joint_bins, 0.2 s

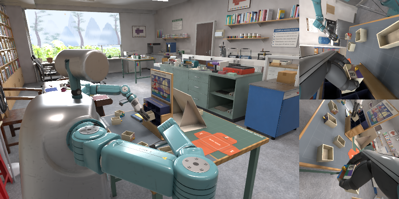R joints 96 62 -93 135 54 -58 21, 450 -179 131, 28 -19 -94, 57 82 0, 48, tips 15 15 124, 21 78 125, 4 78 125. L joints 90 77 -87 105 122 -45 -99, 512 301 140, 59 -9 -80, 15 99 0, 48, tips 16 -14 124, 21 -77 125, 4 -77 125. Torso joints 284. Base. Camera 9 -743 628, 44 85 -30, 88 -47 -3

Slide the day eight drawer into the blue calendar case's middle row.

128 128 128 128 128 128 128 89 128 128 128 128 128 128 128 128 128 129 126 128 124 127 123 133 88 128 128 128 128 128 128 128 128 128 128 128 128 128
